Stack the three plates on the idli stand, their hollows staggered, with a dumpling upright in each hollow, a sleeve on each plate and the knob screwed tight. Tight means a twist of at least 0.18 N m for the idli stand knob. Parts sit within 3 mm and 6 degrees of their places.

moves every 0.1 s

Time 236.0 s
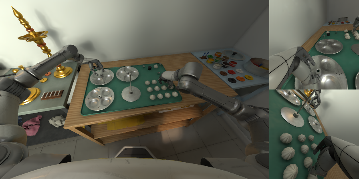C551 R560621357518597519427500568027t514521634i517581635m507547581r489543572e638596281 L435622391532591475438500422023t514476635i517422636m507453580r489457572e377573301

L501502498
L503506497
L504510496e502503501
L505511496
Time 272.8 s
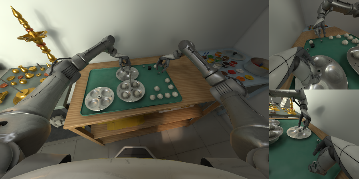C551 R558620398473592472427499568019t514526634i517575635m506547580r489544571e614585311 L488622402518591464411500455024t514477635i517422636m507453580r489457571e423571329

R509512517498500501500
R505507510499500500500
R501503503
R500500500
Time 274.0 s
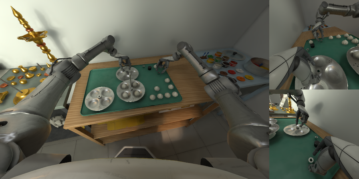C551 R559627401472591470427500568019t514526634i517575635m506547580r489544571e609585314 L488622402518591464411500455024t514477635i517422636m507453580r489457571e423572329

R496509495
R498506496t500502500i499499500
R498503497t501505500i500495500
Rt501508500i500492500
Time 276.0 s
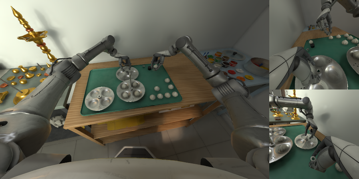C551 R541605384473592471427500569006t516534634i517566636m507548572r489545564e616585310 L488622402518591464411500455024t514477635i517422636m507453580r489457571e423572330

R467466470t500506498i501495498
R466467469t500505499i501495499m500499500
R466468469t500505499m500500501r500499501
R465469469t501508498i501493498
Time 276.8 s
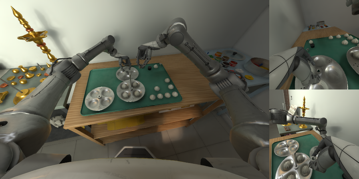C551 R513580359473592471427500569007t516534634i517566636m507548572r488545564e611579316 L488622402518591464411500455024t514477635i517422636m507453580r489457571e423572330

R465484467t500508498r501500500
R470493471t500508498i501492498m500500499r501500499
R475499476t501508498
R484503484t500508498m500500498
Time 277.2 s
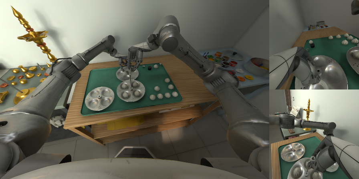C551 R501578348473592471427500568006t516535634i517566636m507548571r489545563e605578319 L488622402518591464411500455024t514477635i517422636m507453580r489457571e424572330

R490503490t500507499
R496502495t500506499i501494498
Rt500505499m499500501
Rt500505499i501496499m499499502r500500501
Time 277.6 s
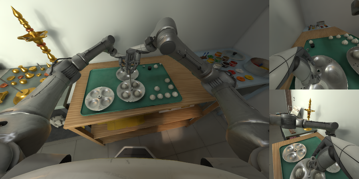C551 R499579347472591470427500568007t516534635i517565636m507548570r489545563e604579320 L488622402518591464411500455024t514477635i517422636m507453580r489457571e424572330

Rt500504499i500497499m500499503r500499502
Rt500503499i500498499m500499504r500499503 L500499498
R501503499t500503499m500500504r500499503 L501502497
R501507498t500503499r500500503 L501505496
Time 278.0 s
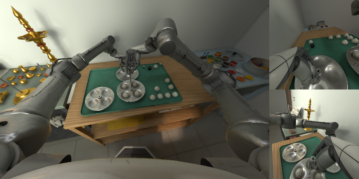C551 R499580347472591470427500568007t516534634i517567635m507547575r489544566e604580319 L489622402518591464411500455024t514477635i517422636m507453580r489457571e423572330

R501510498t500507498i501493498 L502509494
R501511499t500508498i501492498m500500498r500501499 L502511493
R500514499t500508498i501491498m500500497r500500497 L502510494
R500519499t500508498m500500497r500500497 L502505496t501496500i500502500
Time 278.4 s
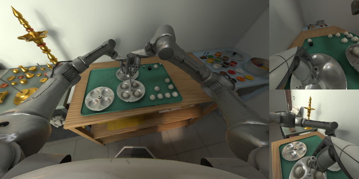C551 R500586347472591470427500568006t516535634i517566636m507547573r489545565e605583318 L489627400519591464411500455024t514477635i517422636m507453580r489457571e422575329

R500529499t500508498m500500497r500501497 L501502497t501492500i499506500
R500538499t500508498m500501497 Li500509500
R500542499t500507498i501493498 Lt501493500i500506500
R500542499t500505499i501495499m500500501 Lt501493499i500507499
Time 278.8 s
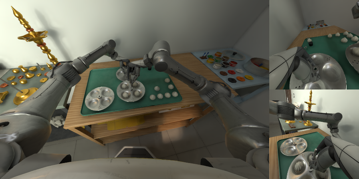C551 R499601347472591470427500568006t516535634i517565636m507548570r489546563e606592313 L489627400518591464411500455015t515471635i516429636m507453580r489457571e422575329

R501536499t500505499r500499501 Lt501496499i500503499
R501529499t500505499m500499502 Lt501491497i501508498m500500499r500500499
R500520499t500505499i501495499m500500502r500499502 Lt501486496i502512496m500500496r500500497
R500512499t500503499i500497499m500500501 Lt501483495i502515495
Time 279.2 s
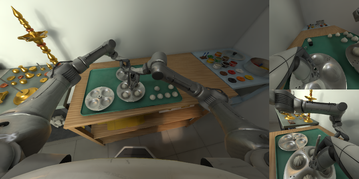C551 R499612347472591470427500568006t516534634i517566636m507547573r489545565e606599308 L489627400518591464411500455009t516467634i517432635m507453578r489457569e422575329

R500506499t500501500i500499500r500501500 Lt501486496m500500497r500500497
R500502499t500499500i499500500m500500499r500501499 Lt501487497i502512497m500500497r500500497
R500500499i500501500 Lt501487497m500500497r500500497
Rt500499500 Lt501487497m500500497r500500497
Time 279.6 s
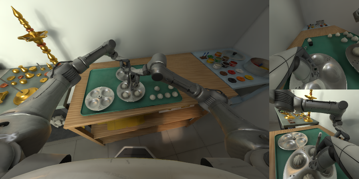C551 R500614347472591470427500568008t516533635i517567636m507547572r489546564e606600308 L489627400518591464411500455008t516467634i517433635m507452574r489457566e422575329

Rt500499500i500502500 Lt501487496i502513496m500500497r500499497
Rt500497500i500503500 Lt501487496m500500497r500499497
Rt499494500i499507500m500500502r500499502 Lt501487496m500500497r500499497
Rt499496500m500500505r500498504 Lt501487496m500500497
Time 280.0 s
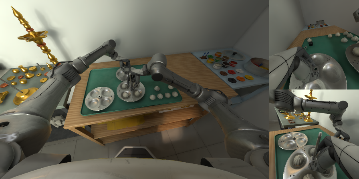C551 R500614347472591470427500568015t515529635i517572636m507547573r489545565e606600308 L489627400518591464411500454008t516467634i517433635m507452570r489456562e422575329

Ri500503500m500500506r500499505 Lt501487496m500500497r500499498
Ri500500499m500500505r500499505 Lt501487496m500499498
R501497500 L501497499t501487497r500498499
R503492502m499500502 L501493499t501487497
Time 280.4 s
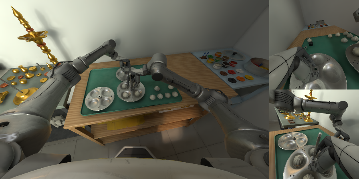C551 R500613347472591470427500568016t515528635i516573635m507547579r489543571e606600308 L490627400518591464411500454009t516467634i517433635m507451568r489454560e422575328

R510485505t500498500i500502500r500500501 L502484499t501487496
R520478507t499495499i500505500 L502472499t501487496e499483503
R532478507t499493499i500507500 L502459496t501487496
R544484505t499495500 L503449491500499500500t501487496
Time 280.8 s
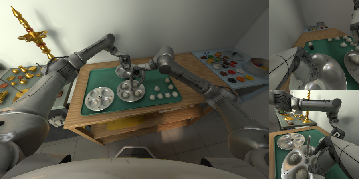C551 R510606350472591471427500568024t514523634i517579635m506547580r489543571e612595308 L490615399518591464411500454009t516467634i517433635m507451568r489453560e420570329

R552492502 L502444486500498500500t501487496
R555498499 L501443480500497500500t501487496
R555503498 L500445474t501487496
R555507496 L500447469500498499500t501487496e475479492
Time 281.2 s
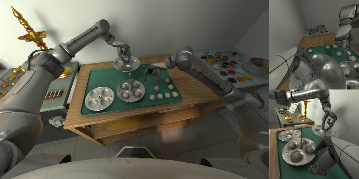C551 R532606350472591471427499568027t514521634i517580635m506547580r489543571e628590297 L491592391519592465413500451009t516467634i517432635m507451568r489453560e410561327

R554509495 L501451465t501487496e476479491
R554510495e527497467 L503455460499498500500t501487496e477479490
R554511495 L506460455499498500500t501487496e478481489
R553513494 L509469450t501487496
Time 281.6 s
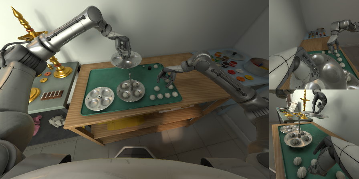C551 R554610349472591471427499568027t514521634i517580635m506547580r489543571e640589283 L493575374520592466414500449009t516467634i517432635m507451568r489453560e399552322

R552515494 L511480447499499499500t501487496
R549518494 L512492447499498499500t501487496
R543519495 L511502451t501487496
R534518495 L509509460499499500500t501487496
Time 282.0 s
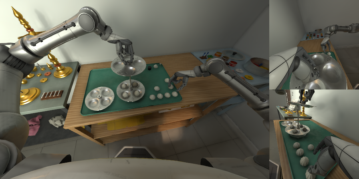C551 R574617347472591471427499568027t514521634i517580635m506547580r489543571e648586270 L497573354521592467415500447009t516467634i517432635m507451568r489453560e390550317

R525514497 L506510471t501487496
R516510498 L502509481t501487496
R509505498 L500505489499500499500t501487496
Lt501487496
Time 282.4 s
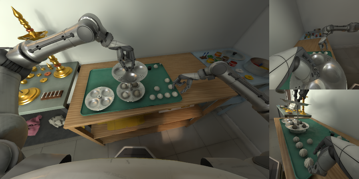C551 R580621346472591470427500568027t514521634i517580635m506547580r489543571e649586266 L499576347522591466416500446009t516467634i517432635m507451568r489453560e388552315

Lt501487496
R499499499 Lt501487497
Lt501487497
R499501499 L499500499t501487496
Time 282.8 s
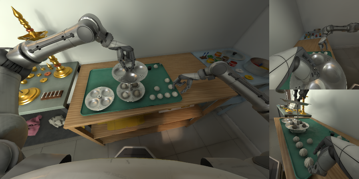C551 R580622346472591470427500568027t514521634i517580635m506547580r489543571e650586266 L499576347522591466416500446009t516467634i517433635m507451568r489453560e388552315

R497504498 L499504499t501487496
R495508497 L499507499t501487496
R494512495 L499509499500499500500
R495513495 L499510499
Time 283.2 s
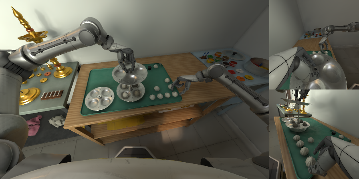C551 R579626345472591470427500568027t514521634i517580635m506547580r489543571e649588265 L499580347522591466416500446009t516467634i517432635m507451568r489453560e388554315

R496510495 L500512499
R497505497t501505500i500498500 L500517499
R498502498t501507500i499494500 L499526499
R499501499i499491500 L499534499e497517496
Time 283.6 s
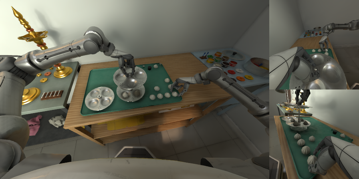C551 R578628344472591470427500568020t515526634i516577635m506547580r489543571e649590264 L499589348522591466416500446009t516467634i517433635m507451568r489453560e387558314

Rt501505500i500496500 L499537499500499500500
Rt500501500i500499500 L499534499
Rt500506499i501495499m500500499r500500499 L499529499501499500500
Rt501507498i501493498m500500496r500500497 L499522499
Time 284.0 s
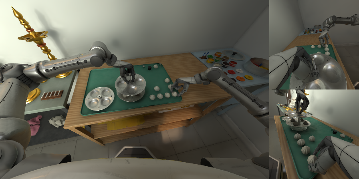C551 R578628344472591470427500568018t515528634i517576635m506547579r489543571e649590264 L499603348522591466417500445009t516467634i517433635m507451568r489453560e387566313

Rt501508498i501492498 L499513499
Rt500507498m500500497r500500497 L499508499t501493498i501507498
Rt500507499m500500497r500500497 L500503499t500499500i500501500
Rt500507499m500500497r500500497 L500501499t500501500i500499500
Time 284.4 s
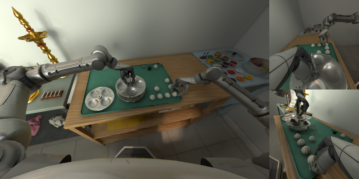C551 R578629344472591470427500568016t515529634i517574635m506547574r489544567e649590264 L499606348522592467417500445010t516467634i517432635m507451568r489453560e387569312

Rt500507499m500500497r500500497
Rt500507498m500500497r500501497 Lt500501500i500499500
Lt500501500i500499500
Rt500506499m500501498r500501498 Lt499505500i500495500
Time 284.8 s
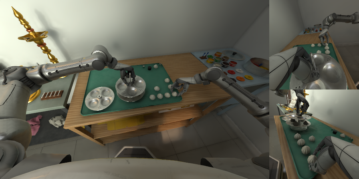C551 R578629344472591470427500568015t515530634i517574635m507547571r489544563e649590265 L499606348522592467417500444011t516468634i517430635m507451568r489453560e387569312

Lt499508500i500494500m500502504r500502505
Rt500505499r500501499 Lt499509500m500501506
Lt499508500i499497500m500500506r500501506
R499495499 L498496500t500502500i499498500m500500507r500501506
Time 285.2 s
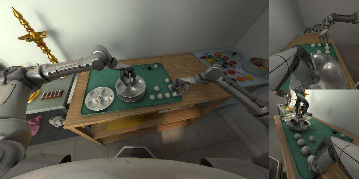C551 R578628344472591470427500568015t515530634i517574635m506548570r489545562e649590264 L499606348522592467417500445022t514477634i517425635m507452574r489455566e387569312

R497490500 L496490503i499497500m499500506r500501505
R491480502 L488483506i500497500m499501504r500501504
R484470504 L476478509m500500502
R474464505 L462482507
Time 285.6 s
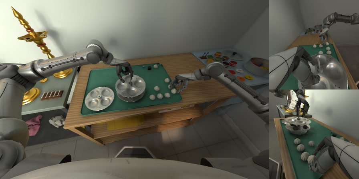C551 R573620346472591470427500568015t515530634i517573635m506548570r489545562e648588267 L492599351522592467417500444023t514476634i516422635m507453579r489456571e384565311

R464463504 L450492504500501500500m500500501
R455466503 L444505499
R452470503 L445513494i500501500
R450476503 L448521489499501500500
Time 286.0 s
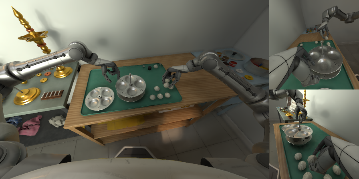C551 R556607348473592470427500568015t515530634i517573635m506548570r489545562e644585279 L471602350522592467416501445023t514476634i516422635m507453580r489456571e372561299

R449479502 L451526485
R448483501 L454529483500501500500e478499466
R447486501 L458531481e481497468
R447490502 L464529482500501501500
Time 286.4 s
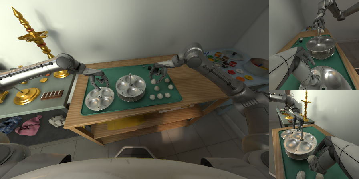C551 R534600349473591470427501568015t515530634i517573635m506548570r489545562e633586294 L452615343523591466416501446023t514476634i516422635m507453580r489456571e363561284

R448495502 L471525484
R455500502 L480518488
R464504501 L487511492500501500500
R475506501 L494505495
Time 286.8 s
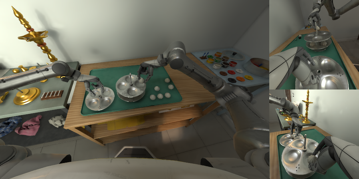C551 R517601350473591470427501568015t515530634i517573635m506548570r489545562e621589305 L445622339522591466415501447023t514476634i516422635m507453580r489456571e359561276

R485506500
R493503500
R498501499
hold
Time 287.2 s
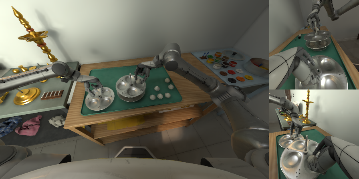C551 R513603350473591470427500568015t515530634i517573635m506548570r489545562e617591307 L444622339522591466415501447023t514476634i516422635m507453580r489456571e359561276

hold
hold
hold
hold
